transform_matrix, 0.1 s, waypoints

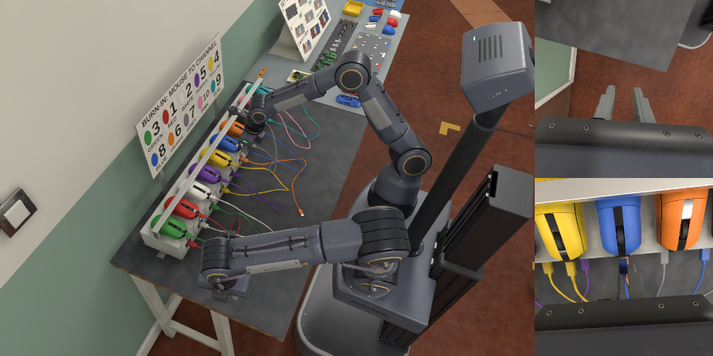R 596 -125 105, 25 0 -97, 2 -100 1, 11. L 371 426 237, 1 -9 -100, -98 -19 0, 26. Base. Camera 147 739 1187, 24 -56 -79, -91 -41 2
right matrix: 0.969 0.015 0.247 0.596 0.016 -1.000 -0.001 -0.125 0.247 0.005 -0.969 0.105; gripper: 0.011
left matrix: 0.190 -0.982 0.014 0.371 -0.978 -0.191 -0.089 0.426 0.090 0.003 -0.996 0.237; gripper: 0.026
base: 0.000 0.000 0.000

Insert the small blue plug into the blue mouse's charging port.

right matrix: 0.966 0.022 0.256 0.607 0.021 -1.000 0.008 -0.125 0.256 -0.002 -0.967 0.105; gripper: 0.000
left matrix: 0.194 -0.981 0.012 0.372 -0.977 -0.194 -0.086 0.426 0.087 0.005 -0.996 0.237
